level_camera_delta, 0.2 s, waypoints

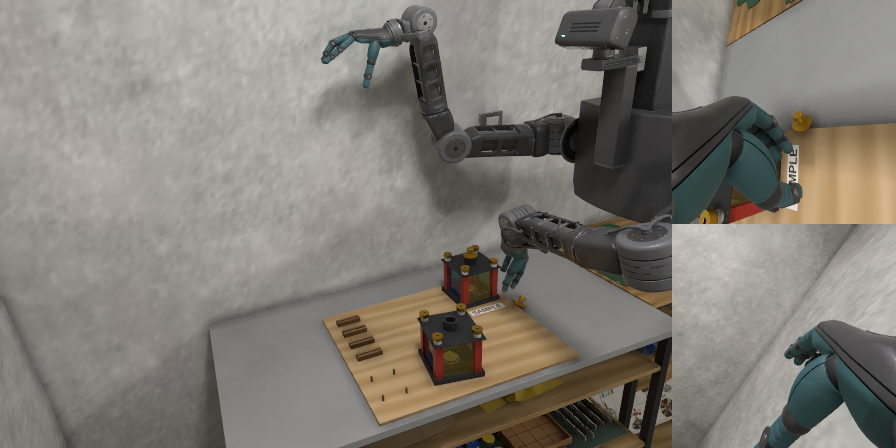R 15 121 1233, -58 81 -13, -78 -59 -19, 96, tips 15 -12 123, 21 106 124, 4 106 125, -13 107 122. L 401 712 1128, -34 94 -9, -54 -27 -79, 35, tips 15 -22 124, 24 -72 125, 6 -72 125, -10 -40 66. Base. Camera 830, -4 39 92, 99 10 0

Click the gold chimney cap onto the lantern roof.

R500500500 L521510514506483507499t500500500i500500500m500499500r500500499 B500500500
